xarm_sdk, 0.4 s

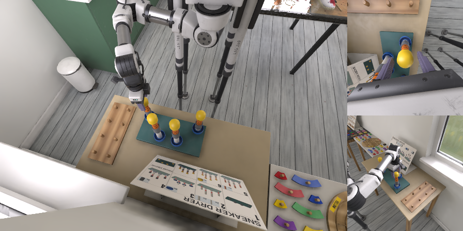R 529 -238 212, 0 1 -100, -99 -17 0, 62. Base. Camera 853 -4 815, -41 -13 -90, -19 98 -6
arm.set_servo_cartesian([528.6, -237.8, 212.5, -179.9, 0.4, -80.4])
arm.set_gripper_position(482)
base.move(0.0, 0.0, 0.0)

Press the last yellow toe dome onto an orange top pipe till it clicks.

arm.set_servo_cartesian([512.3, -235.3, 278.4, -179.9, 0.3, -80.3])
base.move(0.1, 0.0, 0.0)
